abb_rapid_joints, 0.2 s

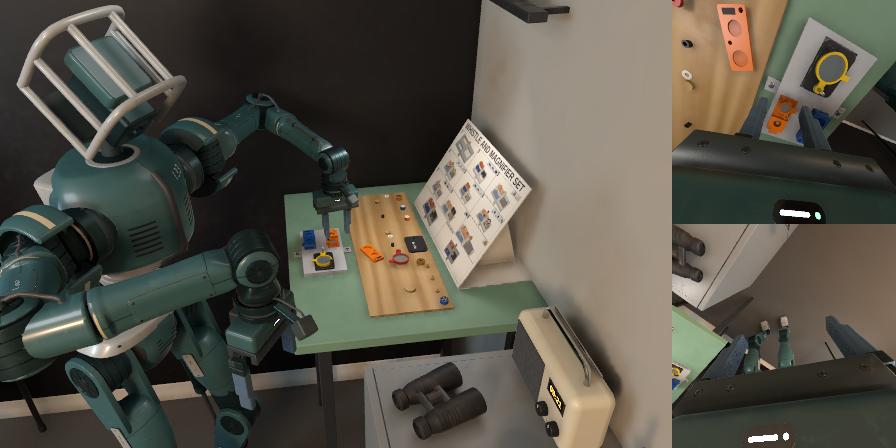R joints 111 43 -97 89 -75 98 -133, 495 -222 260, 0 0 -100, 0 -100 0, 110. L joints 101 101 -113 125 81 -81 -23, 287 432 66, 0 1 -100, -74 -67 0, 44. Torso joints 465. Base. Camera 871 -718 904, -38 75 -54, 90 43 -4
T_ROB_R: MoveAbsJ [110.7,42.7,-96.8,89.2,-75.0,97.5,-133.5], vmax, fine, tool0;
T_ROB_R: g_MoveTo 110.0;
T_ROB_L: MoveAbsJ [100.8,100.9,-113.2,124.7,80.8,-81.2,-22.6], vmax, fine, tool0;
T_ROB_L: g_MoveTo 44.4;
Set_torso [465.5];
Set_base [0.0,0.0,0.0];

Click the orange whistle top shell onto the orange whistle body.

T_ROB_R: MoveAbsJ [110.8,42.7,-96.8,89.1,-74.9,97.6,-133.4], vmax, fine, tool0;
T_ROB_L: MoveAbsJ [100.6,88.4,-114.2,112.6,85.1,-77.3,-14.9], vmax, fine, tool0;
Set_torso [464.5];
Set_base [-0.1,0.1,0.0];
